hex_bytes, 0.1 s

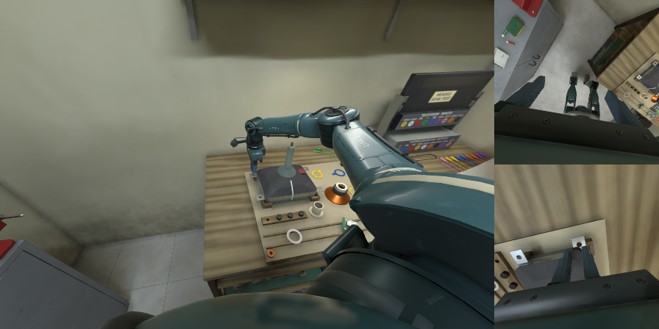R 30 486 579, 0 100 0, -18 0 98, 20. L -416 18 199, 0 100 0, 82 0 57, 110. Base. Head -34 39. Camera 583, 0 62 78, 100 0 0

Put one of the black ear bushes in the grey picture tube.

800800800800800800DE1800800800800800800000800800800800800
